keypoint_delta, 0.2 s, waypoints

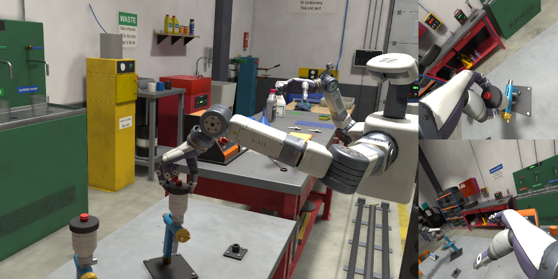R 349 184 1630, -46 43 -78, -88 -31 35, 96, tips 15 -12 123, 21 106 124, 4 106 125, -13 107 122, -28 104 102. L -62 376 1002, 0 100 -1, 91 0 -41, 51, tips 15 -13 124, 24 -80 125, 6 -79 125, -10 -43 56, -22 -42 51. Base. Camera 654, 1 24 97, 100 -5 0

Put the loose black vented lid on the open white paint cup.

R500500501 L500501500476501489526501512t502476496i499512498m500511497r500500500l500500500
